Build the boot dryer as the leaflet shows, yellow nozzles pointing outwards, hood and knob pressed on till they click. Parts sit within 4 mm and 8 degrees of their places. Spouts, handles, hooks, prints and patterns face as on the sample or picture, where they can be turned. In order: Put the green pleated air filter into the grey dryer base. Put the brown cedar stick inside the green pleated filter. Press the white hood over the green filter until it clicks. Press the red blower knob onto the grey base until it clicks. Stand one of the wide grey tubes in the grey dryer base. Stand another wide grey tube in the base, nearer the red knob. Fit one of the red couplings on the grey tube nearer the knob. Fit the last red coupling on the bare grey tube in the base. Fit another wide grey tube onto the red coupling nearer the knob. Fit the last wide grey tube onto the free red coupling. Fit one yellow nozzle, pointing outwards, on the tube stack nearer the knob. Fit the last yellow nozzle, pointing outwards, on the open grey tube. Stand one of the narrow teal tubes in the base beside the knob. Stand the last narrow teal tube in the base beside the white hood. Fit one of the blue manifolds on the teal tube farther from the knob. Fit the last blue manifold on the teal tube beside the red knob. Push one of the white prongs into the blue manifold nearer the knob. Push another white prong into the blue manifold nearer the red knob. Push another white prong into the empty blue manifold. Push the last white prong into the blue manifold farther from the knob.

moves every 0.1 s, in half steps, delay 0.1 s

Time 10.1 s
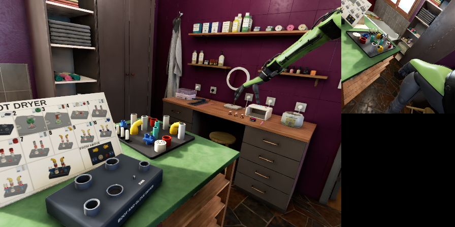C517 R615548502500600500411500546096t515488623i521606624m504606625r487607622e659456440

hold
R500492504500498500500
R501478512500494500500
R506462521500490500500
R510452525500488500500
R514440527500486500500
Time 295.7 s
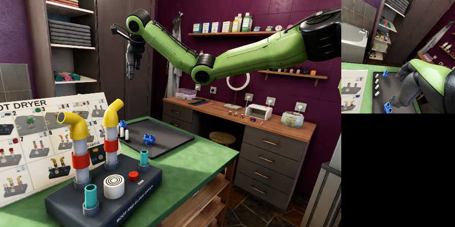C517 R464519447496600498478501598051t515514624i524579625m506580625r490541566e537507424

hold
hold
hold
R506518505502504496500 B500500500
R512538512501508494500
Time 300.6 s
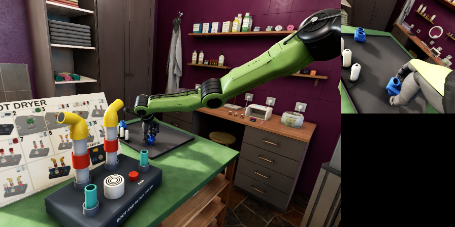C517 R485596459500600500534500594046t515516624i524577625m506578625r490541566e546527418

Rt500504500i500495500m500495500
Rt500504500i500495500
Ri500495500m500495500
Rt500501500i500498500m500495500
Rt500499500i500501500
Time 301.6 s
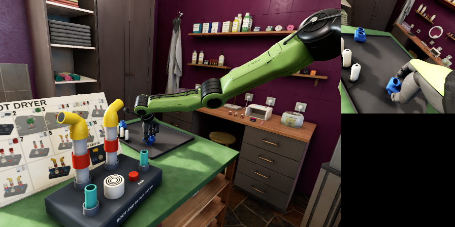C517 R485596459500600500534500594031t515523624i524570625m506570625r490541563e546527418

R501488498500508500500r500500497
R500474500500514500500m499484494
R497456501500520500500r500500497
R494440499500522500500
R481420493500508500500
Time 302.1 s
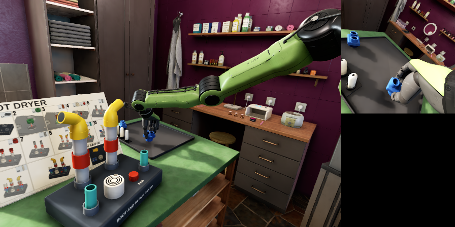C517 R484589459500600500544500590031t515523624i524570625m506569625r490541559e544525418

R469408487498490499500r500501498
R462402481498476499500
R462406477498468499500
R466410474500464500500r500501499
R468416473500464500500
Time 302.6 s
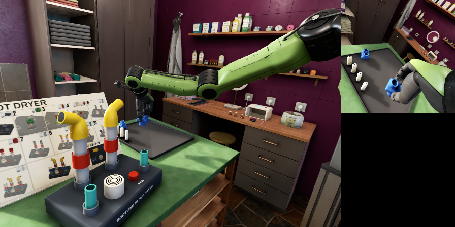C517 R476565455500600499530501595031t515523624i524569625m506569625r490542557e542520421

R469420472500464500500
R470420470500464500500
R474418467500464500500
R476418466502464501500
R477418464502464501500
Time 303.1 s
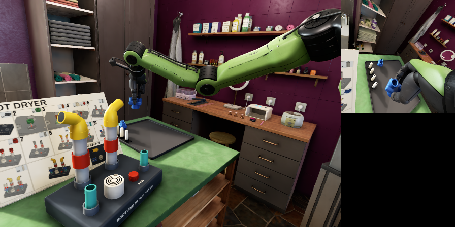C517 R469544447501600499497501600031t515523624i524569625m506569625r490542556e541516423

R479418465502464501500
R480420468502464501500
R481424471503466504500
R488436474505474507500
R497452479507482508500t504530489i498484495m500483493r500501499
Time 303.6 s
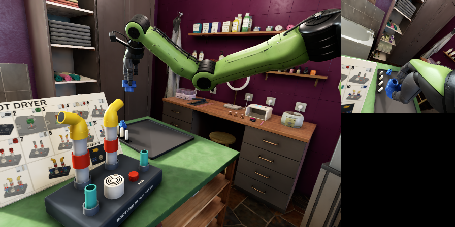C517 R463523439498600501466498594027t514527624i523567625m506569626r490542556e538512422

R502474487
R500490496501498503500
hold
hold
hold
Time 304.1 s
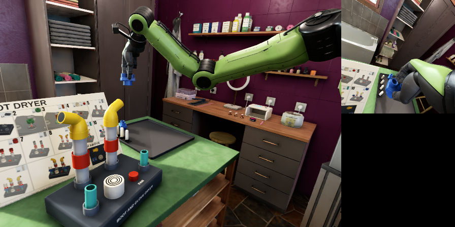C517 R463518437495600504461494592026t514527623i523567625m507570626r490543555e538511422

hold
B500500504
Rt506529489m498481492 B500500515
B500500532
R500500496 B500500549
R499500493502498501500 B500500562
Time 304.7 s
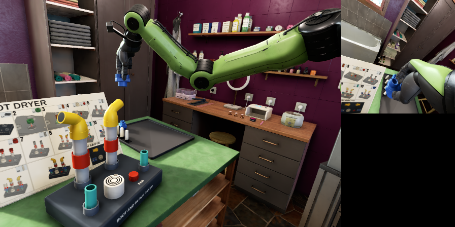C517 R458518427495600503455495589026t515527623i523567625m506570626r490543555e535511418

B500500569
R502498496 B500500571
B500500568
B500500561
B500500550
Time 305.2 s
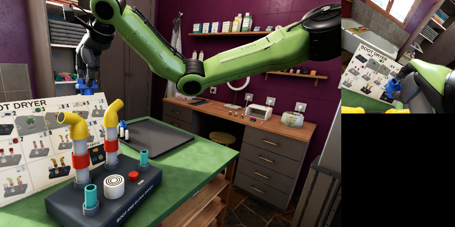C517 R444518379493600503434494575026t515527623i523567625m506570626r490543555e521511391

B500500536
R501498503 B499500519
R500498504
R499498506
hold
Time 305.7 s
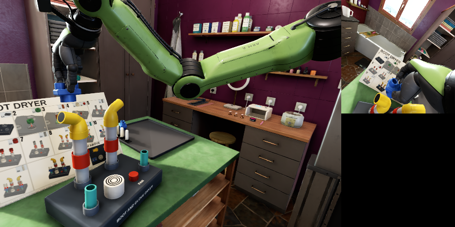C517 R443518362493600502428494569026t515527623i523567625m506570626r490543555e517511378

hold
hold
hold
hold
R502500496500498496500
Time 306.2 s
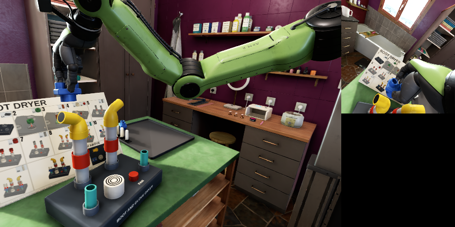C517 R442518363493600502428494569026t515527623i523567625m506570626r490543555e517511378

R504502491499498493500
R514504489503498499500t504528490
R524506492506498510500
R531504500508498520500
R535500506511498523500
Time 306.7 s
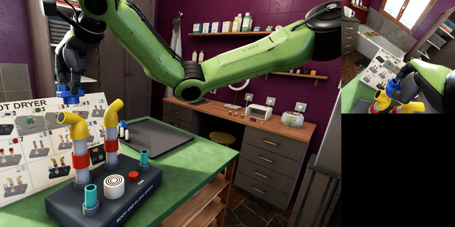C517 R446519361491599505427490567026t515527623i523567625m506569626r490543555e518513379

R530498506509498522500
R524498501505496516500
R514498498503498508500
hold
hold
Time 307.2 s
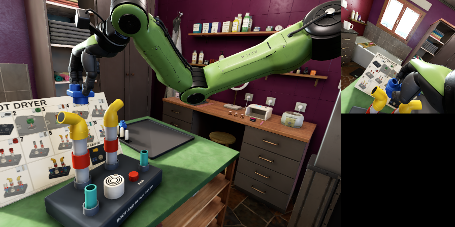C517 R451519362476597510428475565026t515527623i523567625m506569626r490543555e523517389

hold
B497500505
B489500519
B477499539
R504496500500498500500 B469498553
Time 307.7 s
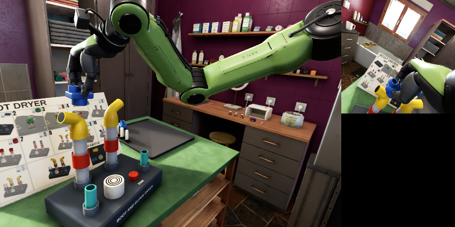C517 R452519358476597509426476562026t515527623i523567625m506569626r490543555e523517388

B467498557
R504498500 B471499548
B481499532
R496504500500500500500
hold
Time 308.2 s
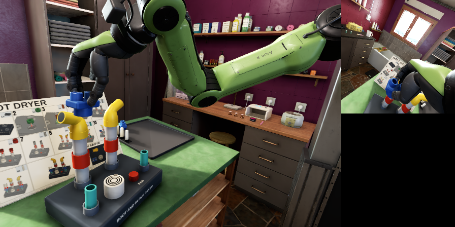C517 R463519339475597505416476549026t515527623i523567625m506569626r490543555e527517379

hold
hold
R503496504
hold
Rt503528490m499481491
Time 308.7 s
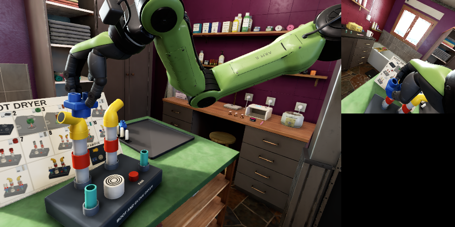C517 R462519339475597505416476549026t515527623i523567625m506569626r490543555e527517379

R499500497500500500500
hold
R502500501
R502498501
R500504500
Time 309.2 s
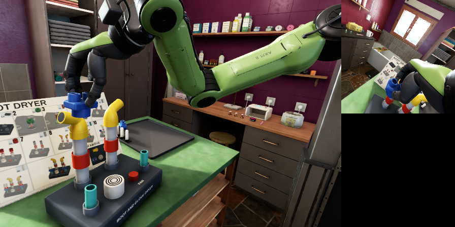C517 R462519339475597505417476549026t515527623i523567625m505569626r490543555e527517379

R501516498e500516500
R501532498e500532500
R500544500e500542500
R500550500e501546503
R502548501e501546503
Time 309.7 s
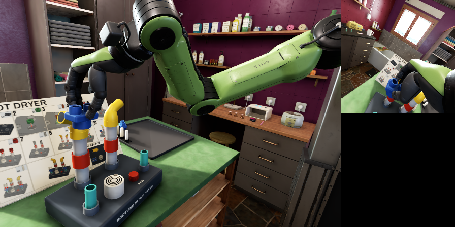C517 R462527339475597505416476549026t515527623i523567625m505569626r490543555e528523379

R502542501e500544500
R500542500t502528490e500544500
R500540500e498542499
R500540500e500542500
R500542500e500542500
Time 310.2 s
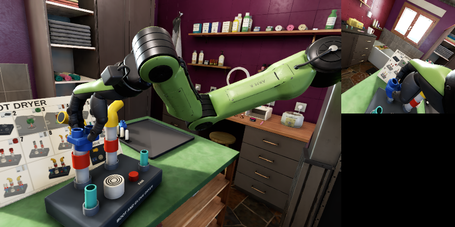C517 R462539339475597505417475549026t515527623i523567625m505569626r490543555e528535379

R501542498e500542500
R503540499e500540500
R502532501e498538499
R500518500e495528496
R500504500
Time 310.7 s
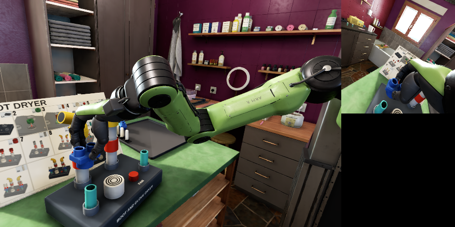C517 R462549339475597505417475549026t515527623i523567625m505569626r490543555e528546379

hold
hold
hold
Rt502527491
R496502498499500497500
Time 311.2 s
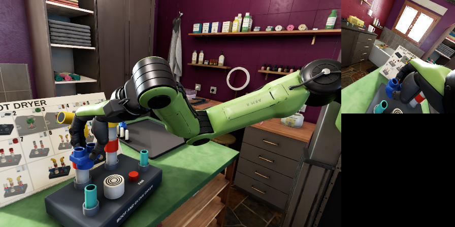C517 R462549339475597505416476549026t515527623i523567625m505569626r490543555e527547379

R490502497499502493500
R484502492498502486500
R478504487496502480500
R483518485498500481500
R495540488502498487500
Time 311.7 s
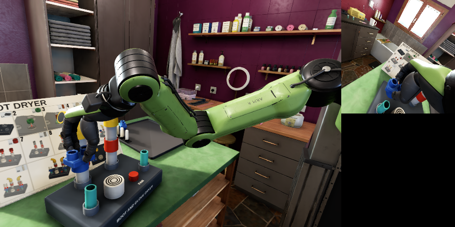C517 R459550337486599504415486551026t515526624i523567625m505569626r490543555e526546373

R508544497505496498500
R517530506507494508500
R521512512509492513500
R522504513509492513500
R518508509506494510500
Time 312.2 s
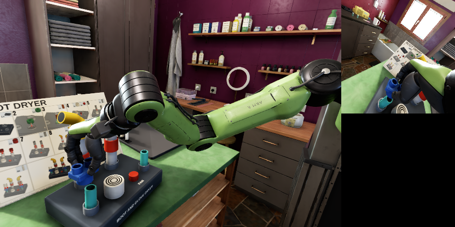C517 R461558338483598509413481545026t515526624i523567625m505569626r490543555e528550375

R512518503504496506500
R505522503
R502520501
R500514500t501528490m501481491
hold
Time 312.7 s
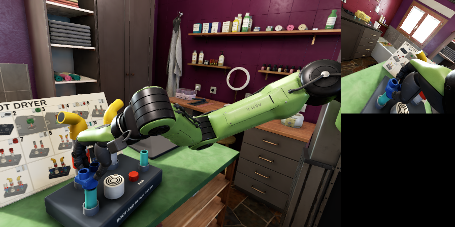C517 R463562339479597511413476543026t514526624i523566625m505569626r490543555e530552381

hold
Rt503529490i499483494m499482493
Rt506529490i499482494m498488496
R500500500499504497500
R500500500495510493500
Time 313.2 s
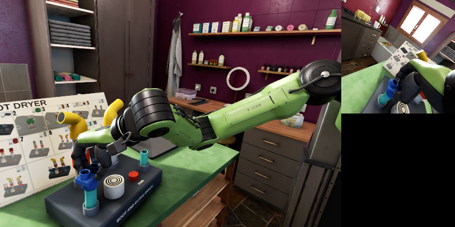C517 R463562339479597510413477543023t511527623i524566625m507565624r490543555e531552381

R500502500495512493500t508529490
R500508500t507528489i497485495m499488495
R500510500
R500512500
R500514500
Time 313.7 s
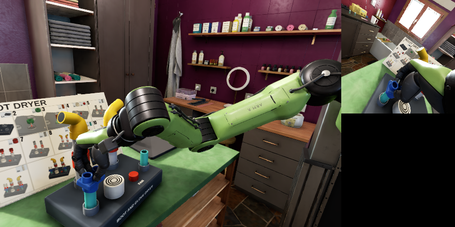C517 R463563339483598509415481549016t511531623i524563625m506561624r490543555e530552379

R498516499
R497518501
R497522501501500498500
R497526501
R497530501502498496500
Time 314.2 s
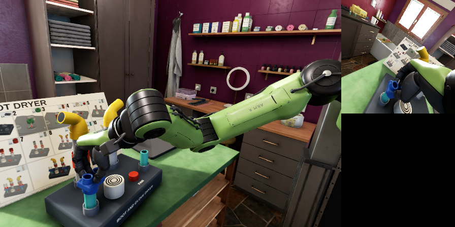C517 R464564339482598508415481549016t511531623i524563625m506561624r490543555e531553379

R497534501
R496538503
R494504499501500498500
R494504499502500496500
hold
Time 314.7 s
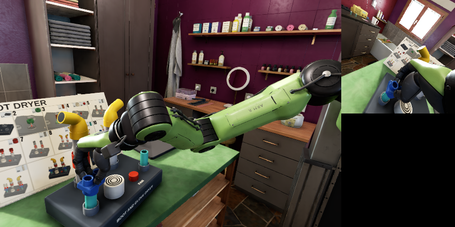C517 R463565339482598508414480548016t511531623i524563625m506561624r490543555e531554379

hold
hold
hold
R502498501501502498500
R502500501499504497500
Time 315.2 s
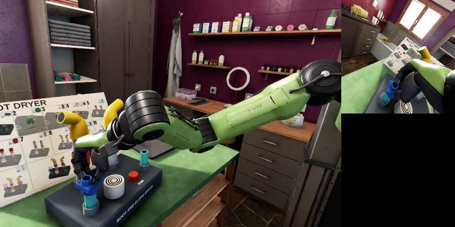C517 R463565339483598508414481548016t511531623i524563625m506561624r490543555e531553379

R500500500499504497500
R500500500498506495500
R498500499497508492500
R498502499498510490500
R497502501498510490500
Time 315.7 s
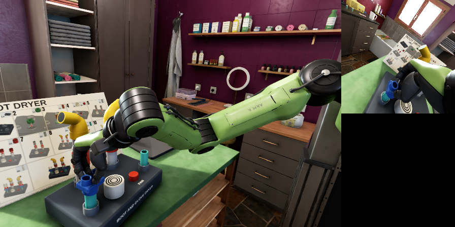C517 R463565339488599507416486553016t511531623i524563625m506561624r490543555e530553376

R498502499498510490500
R498504499497508492500
R498506499498506495500
R500508500
R500512500499502497500
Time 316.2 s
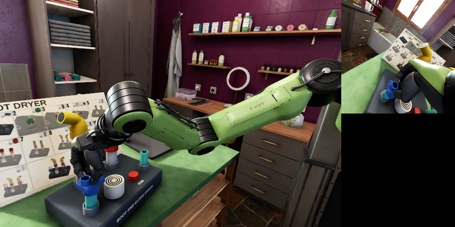C517 R463565339495600506419492558016t511531623i524563625m506561624r490543555e529551372

R498512499499502497500
R498512499
hold
R500508500501500498500
hold
hold
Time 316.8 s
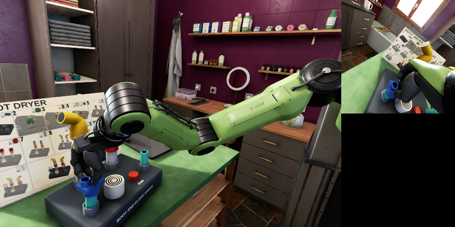C517 R462566339496600506420493559016t511531623i524563625m506561624r490543555e529551372

R498508499
R496510498499502497500
R495514497497504496500
R496516498499502497500
R498518499
R498520499
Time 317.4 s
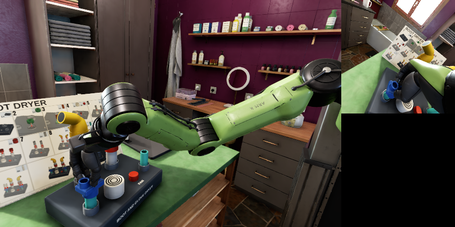C517 R462567338498600505421495561016t511531623i524563625m506561624r490543555e529551371

R500520500
R500522500
hold
R498520499
R498516499
R500512500
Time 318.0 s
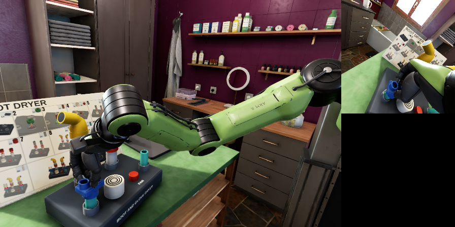C517 R462567338497600505421495560016t511531623i524563625m506561623r490543555e529551371

R500508500
R500504500
hold
R500502500
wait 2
Rt507527489i498486495m500490495r500500501
R500500500t506516495i499494498m500497498r500498504
R500498500t505500500i500503500m500506501r500499505
